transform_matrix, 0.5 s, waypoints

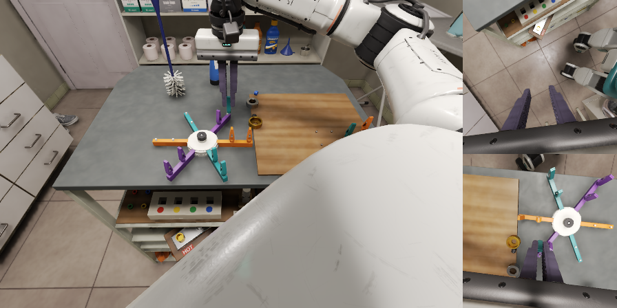R 471 -355 122, -1 0 -100, 71 70 -1, 10. L 359 180 177, 0 0 -100, -88 -48 0, 40. Base. Head -42 50. Camera 127 -52 451, 47 -43 -77, -67 -74 0
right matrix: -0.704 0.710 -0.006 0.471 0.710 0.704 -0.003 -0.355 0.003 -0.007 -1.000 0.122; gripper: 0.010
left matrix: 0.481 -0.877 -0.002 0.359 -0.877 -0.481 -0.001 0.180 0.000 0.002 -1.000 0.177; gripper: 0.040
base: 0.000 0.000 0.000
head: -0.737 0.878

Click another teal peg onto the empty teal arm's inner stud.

right matrix: -0.955 0.296 0.000 0.560 0.296 0.955 0.001 -0.292 0.000 0.001 -1.000 0.112; gripper: 0.000
left matrix: 0.481 -0.877 -0.003 0.359 -0.877 -0.481 -0.002 0.180 0.001 0.004 -1.000 0.177
head: -0.735 0.878
